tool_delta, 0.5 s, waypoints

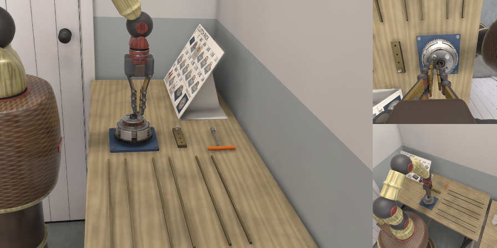R -125 606 1345, 0 100 -1, -98 0 -17, 8. Base. Camera 1544, 3 44 90, 100 -6 0

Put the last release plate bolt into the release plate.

R500500497500500499510 B500500500
